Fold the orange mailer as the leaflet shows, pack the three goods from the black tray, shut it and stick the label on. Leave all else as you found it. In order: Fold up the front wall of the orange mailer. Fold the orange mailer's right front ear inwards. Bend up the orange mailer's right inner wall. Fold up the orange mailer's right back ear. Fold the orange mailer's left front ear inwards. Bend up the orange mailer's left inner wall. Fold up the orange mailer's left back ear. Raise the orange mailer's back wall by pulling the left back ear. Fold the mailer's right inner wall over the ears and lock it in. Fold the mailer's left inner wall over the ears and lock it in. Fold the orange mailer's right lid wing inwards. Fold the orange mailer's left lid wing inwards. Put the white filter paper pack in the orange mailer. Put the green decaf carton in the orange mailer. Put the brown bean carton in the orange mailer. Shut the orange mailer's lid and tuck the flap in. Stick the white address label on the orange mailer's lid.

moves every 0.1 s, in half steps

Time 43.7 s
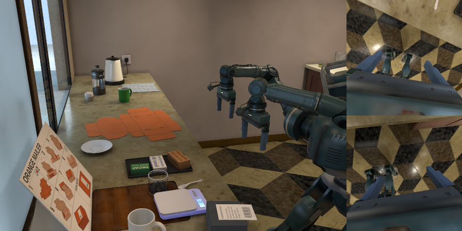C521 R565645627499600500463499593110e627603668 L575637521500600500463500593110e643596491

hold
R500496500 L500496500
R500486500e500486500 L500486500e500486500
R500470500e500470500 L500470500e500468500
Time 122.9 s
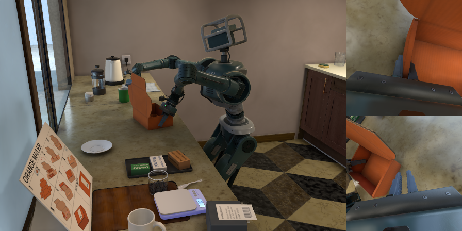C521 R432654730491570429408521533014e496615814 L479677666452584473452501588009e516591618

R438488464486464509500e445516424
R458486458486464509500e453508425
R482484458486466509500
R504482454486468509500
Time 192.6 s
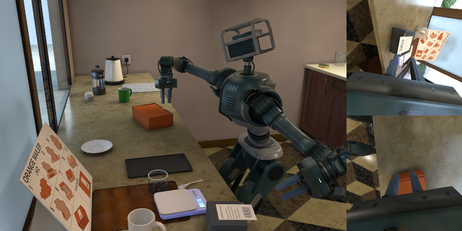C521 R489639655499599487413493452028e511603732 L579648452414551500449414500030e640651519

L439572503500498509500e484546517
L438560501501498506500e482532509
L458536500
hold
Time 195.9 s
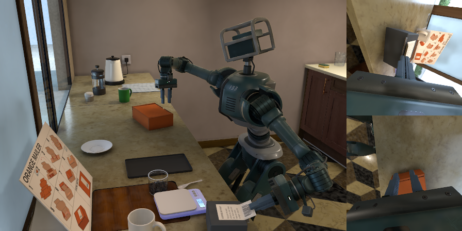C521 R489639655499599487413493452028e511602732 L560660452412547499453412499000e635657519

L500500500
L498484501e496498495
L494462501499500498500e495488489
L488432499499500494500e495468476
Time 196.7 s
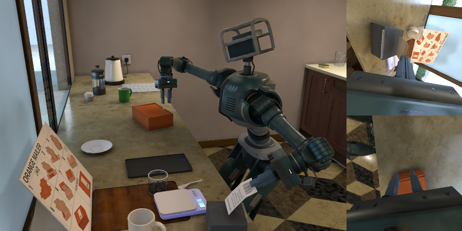C521 R489639655499599487413493452028e511603732 L559637452416555499445416499000e632645511

L554422501500500487500e492454479
L570438502500500487500
L577454503501500488500e511464495
L552476501e513478500
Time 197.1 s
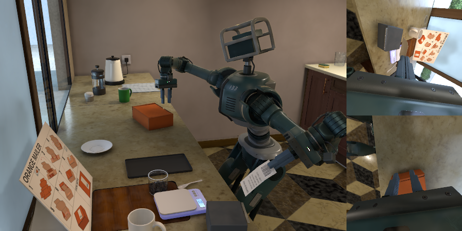C521 R489639655499599487413493452028e511603732 L573623452422562499438422499000e632637508

L520492499
L502500499
hold
hold
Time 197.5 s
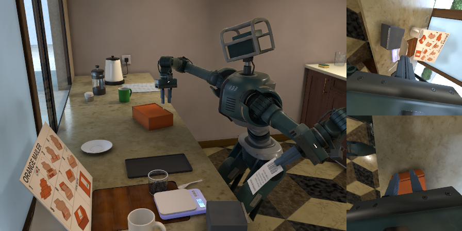C521 R489639655499599487413493452028e511603732 L575622452422563499437422499000e633636508

B499498500
B498494500
B497490500
B496486500
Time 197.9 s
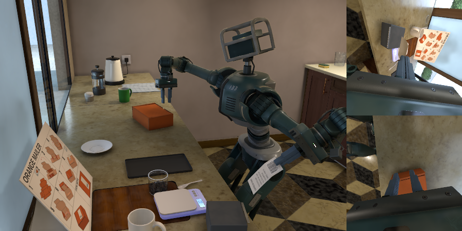C521 R490639657499599487413493452028e512603734 L576622454422563499437422499000e633636511

B494482500
B493479500
B492475501
B491472501
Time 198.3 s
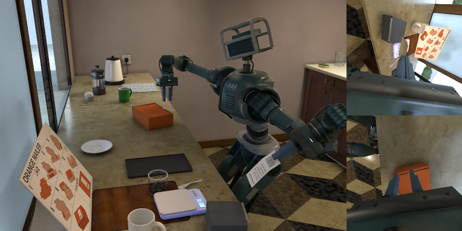C521 R490639666499599487413493452028e512603743 L577622463422563499437422499000e634636520

B489469501
B489467500
B488465500
B488464500
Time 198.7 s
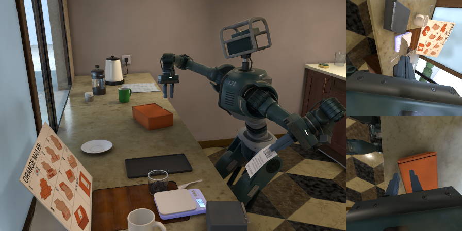C521 R492639681499599487413493452028e514603757 L579622478422563499437422499000e636636534

B487462501
B487461501
B487460500
B487461500
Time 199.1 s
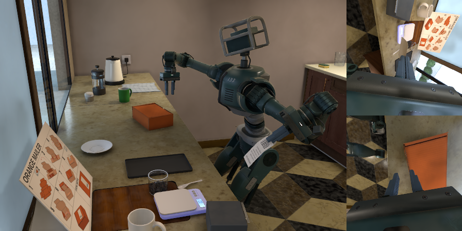C521 R494639698499599487413493452028e515603774 L581622495422563499437422499000e638636552

B487461501
B487462501
B488463500
B488465500
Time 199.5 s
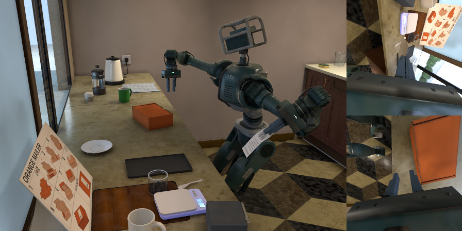C521 R496639715499599487413493451028e517603791 L583622512422563499437422499000e640636569

B489467501
B490469501
B491472500
B492476500
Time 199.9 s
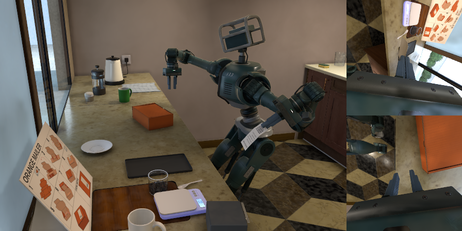C521 R497639728499599487413493451028e518603805 L584622526422563499437422498000e642636583

B493479500
B494482500
B495486500
B496490500
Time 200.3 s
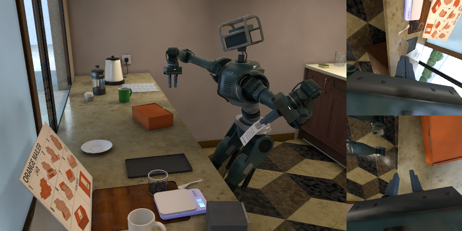C521 R498639737499599487413493451028e519603813 L585622535422563499437422499000e643636591

B498494500
hold
hold
hold
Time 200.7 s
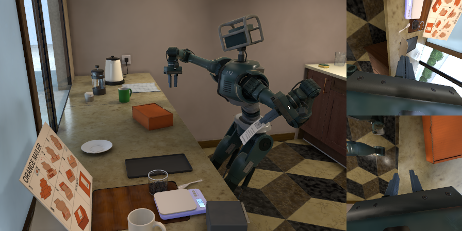C521 R498639738499599487413493451028e519603815 L585622536422563499437422498000e643636592

hold
hold
R459508489503500501500 L482500540500496500500e528512520
R419516475506500499500 L462500583500494500500
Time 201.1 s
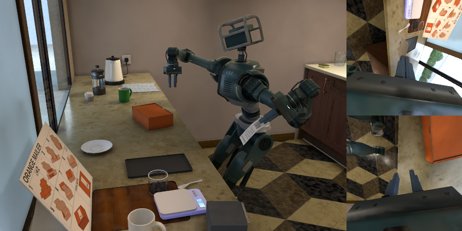C521 R495639737499599487413493451028e518603813 L584622539422563498437422498000e645637594

R398522469506500499500 L454502602500492500500
R398522469506500499500 L451502601500492500500
R399520471507500501500 L451504600500494500500e519528524
R399520471507500501500 L449504600501494502500e511520517
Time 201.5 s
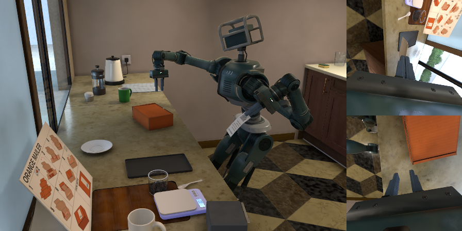C521 R474644731500600492413496451028e510604799 L574622560423563493437422495000e652643601

R398522469507500501500 L448502599501492502500e509516514
R401522470507500501500 L445504593501492502500e503504505
R406518472505500502500 L437504573501492502500e494492492
R412516474505500502500 L430506552500492500500e486480480
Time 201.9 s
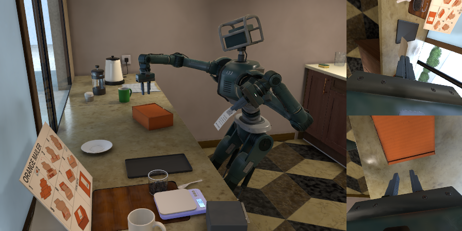C521 R456647726501600497413499451028e505605779 L564623577423562489438422491000e652644602

R435514480 L417504536500492500500e473466467
R468508489 L402504523501494502500e464454458
L394504520501494502500e450448451
R498498501501500502500 L394504525501492502500e439442452
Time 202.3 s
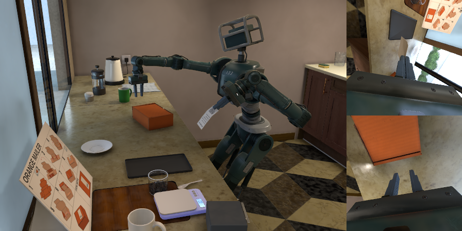C521 R445650723500600499413500451028e505606767 L542624584423562484439422487000e645635593

L396504533498494501500e429442454
R500500500 L399504544498494501500
L405502555
L409502564499496503500
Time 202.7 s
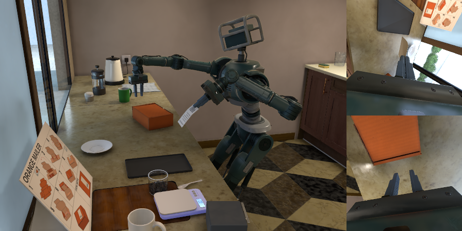C521 R445650723500600499413500451028e505605767 L521625593424562480440422485000e628622584

L417502572501496502500
L426502581501496502500
L435502587500496500500
L441502593498496501500
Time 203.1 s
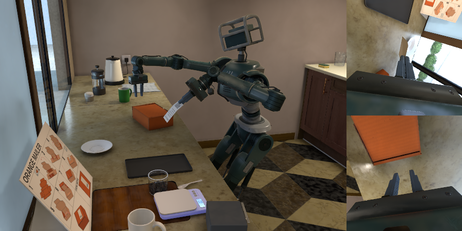C521 R445650723500600499413500451028e505605767 L505626610425562478440421483000e607611581

L450502598499496503500e392448517
L459502602501496502500e395448527
L470502603500496500500e396450537
L478504606500494500500e394454547
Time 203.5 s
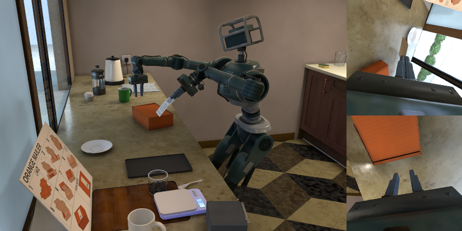C521 R445650723500600499413500451028e505606767 L497626629425561476441421482000e584600587

L488506608501494502500e398458556
L498508610501494502500
L510510608500494500500e411456574
L518512607500492500500e417454585
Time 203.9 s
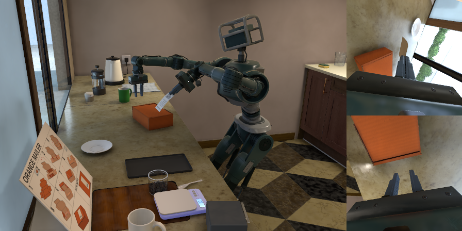C521 R445650723500600499413500451028e505606767 L495628652426561472443421480000e563591600

L512514603499490503500e418464596
L490520598499490503500
L462522592499490503500
L441520584501492502500
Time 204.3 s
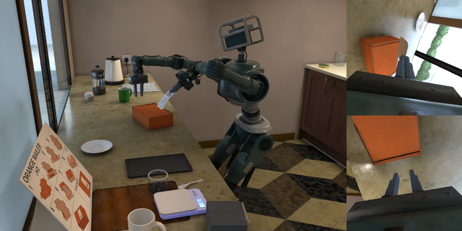C521 R445650723500600499413500451028e505606767 L493632675427559465446419476000e546586621

L428518580501492502500
L421518576501494502500
L420516574499494503500
L420516574499494503500
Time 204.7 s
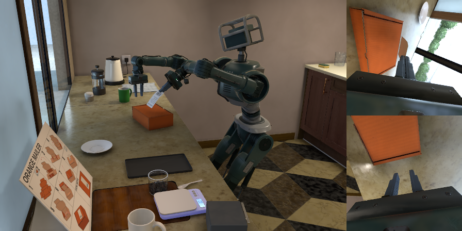C521 R445650723500600499413500451028e505606767 L478636692429558461448419473000e536590642

L437512557
L467506527
L491500504500500500500
L499500498
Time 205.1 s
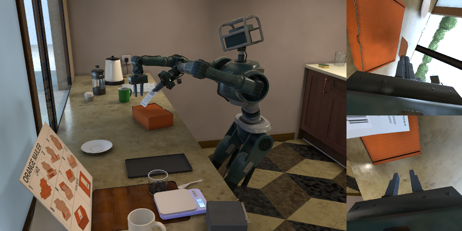C521 R445650723500600499413500451028e505606767 L469637699429558459450418472000e533593652

hold
hold
hold
hold
L501500497
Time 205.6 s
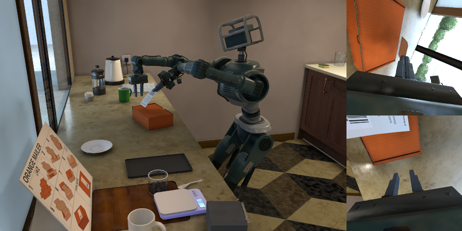C521 R445650723500600499413500451028e505606767 L469637699429558459450418472000e533593652

hold
L499500498
hold
hold
L492526497498500505500
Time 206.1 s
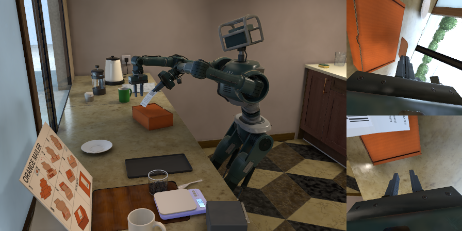C521 R445650723500600499413500451028e505606767 L469637699429558459450418472000e533593652

R504500494 L489554496496502511500
R521506461 L504564505495502512500
R542512426 L522558514495500509500
R552520410501500497500e501506457 L528554516
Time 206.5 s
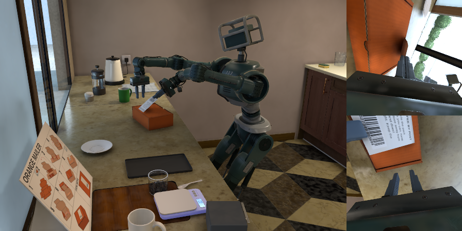C521 R449651715500600499413500451028e505606765 L470649700425551458455414475000e531599654

R552526410504500494500e507506441 L521552512499500503500
R547534415504500494500e507514437 L512544505
R544538425502500495500e507518446 L506534504
R526542454501500497500 L502520504
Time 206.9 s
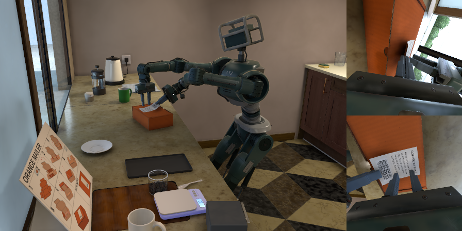C521 R459657697504600501413504451028e506609753 L473658701425550457457413475000e530604656

R510546484 L500508500499500498514
R500532500 L497494499
R499518503498500501500 L500488500
R499518503495500509500 L521490512505500496500
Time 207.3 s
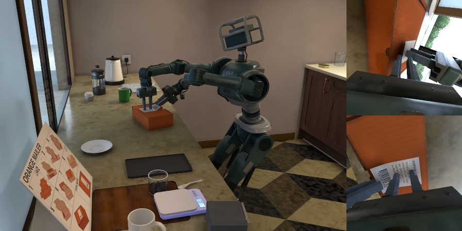C521 R461661695503600501413503451028e506611752 L473658701425550457456413476014e530604657

R499518503490500516500 L544494526506500490506
R499518503493500512500 L553496532508500485500
R502512504 L552494530507500483500
R507494505503500496500 L544496526508500485500
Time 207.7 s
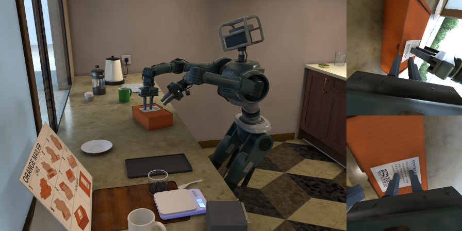C521 R461662695494600496413493451028e505610760 L484657707430559460448419471020e530603658

R517474512504500494500 L535500521507500488500
R533474522501500497500e500480540 L521500512
R547494528499500503500e497486562 L509500505501500497500
R536524523497500504500
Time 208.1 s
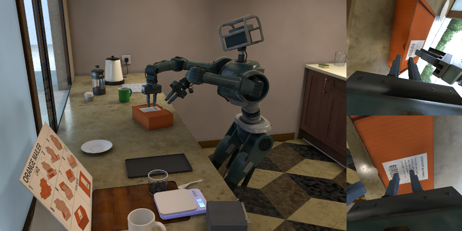C521 R466658698496600497413495451028e504608767 L489656710433564462444423469020e530603658

R515538508497500504500
R505532502 L497500499
R503514501
R500484504502500495500
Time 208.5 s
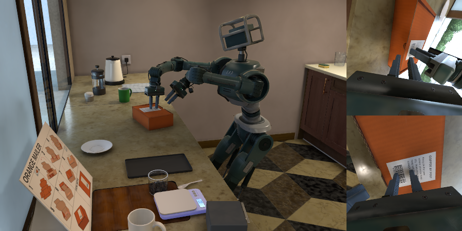C521 R469662700493600496413492451028e504609770 L489656710433564462444423469020e530602658

R497450508505500491523 L498498496501500497516
R484426521504500494500 L504480485506500490500
R475428535502500495500 L508458470513500480529
R462442550503500496500e506470513 L509446449515500475500
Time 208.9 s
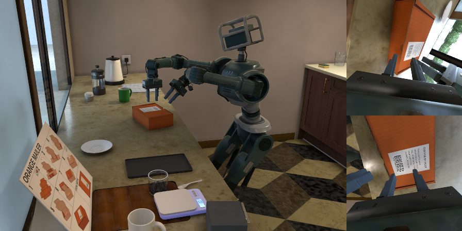C521 R467651703498600498413497451044e505605770 L489654708436569464440427466034e531601653

R455458559e503478516 L509444440514500473500
R452472566502500499500e503486521 L508464456509500482500
R453482563 L503486483
R469492542
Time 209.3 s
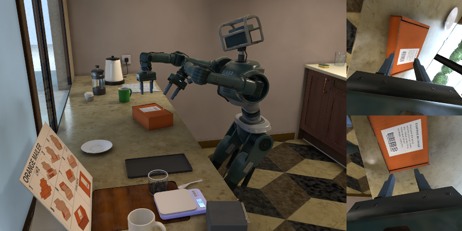C521 R457643717499600499413499451051e505601774 L491645699448580471430440461050e534598641

R488496517
hold
R499500498500500500500
hold
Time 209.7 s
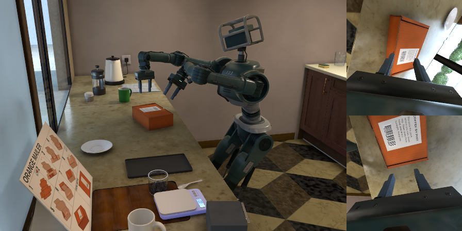C521 R455642719499600499413499451051e505601774 L491645699448580471430440461050e533598641

hold
R502500499
hold
hold
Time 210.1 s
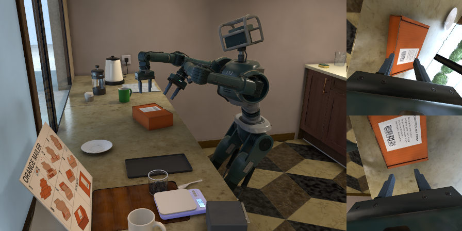C521 R455642719499600499413499451051e505601774 L490645699448580471430440461050e533598641

hold
hold
hold
hold
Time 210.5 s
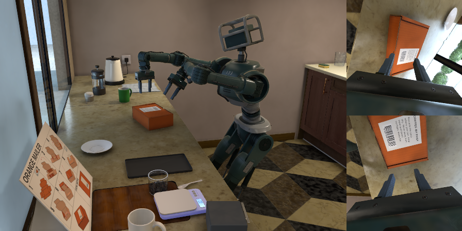C521 R455642719499600499413499451051e505601774 L490645699448580471430440461050e533598641

hold
hold
hold
hold
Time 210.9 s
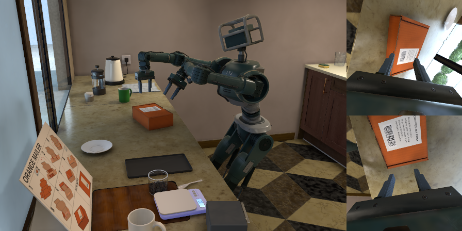C521 R455642719499600499413499451051e505601774 L490645699448580471430440461050e533598641

done
